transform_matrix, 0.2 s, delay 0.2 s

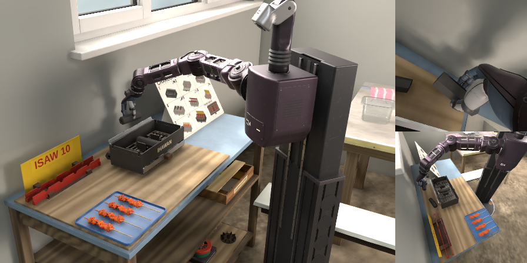R 360 -659 126, -8 16 -98, 44 -88 -18, 28, tips 12 18 104, 20 58 105, 6 58 105, -8 35 48, -18 35 43. Base. Camera 756 1040 844, -36 -84 -41, -92 38 2
matrix: 0.893 0.443 -0.079 0.360 0.450 -0.878 0.160 -0.659 0.002 -0.179 -0.984 0.126; gripper: 0.028; thumb: 0.012 0.018 0.104; index: 0.020 0.058 0.105; middle: 0.006 0.058 0.105; ring: -0.008 0.035 0.048; little: -0.018 0.035 0.043
base: 0.000 0.000 0.000

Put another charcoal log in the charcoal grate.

matrix: 0.698 0.708 -0.110 0.364 0.716 -0.690 0.108 -0.634 0.000 -0.154 -0.988 0.161; gripper: 0.013; thumb: 0.014 0.031 0.102; index: 0.019 0.052 0.104; middle: 0.005 0.052 0.103; ring: -0.009 0.036 0.047
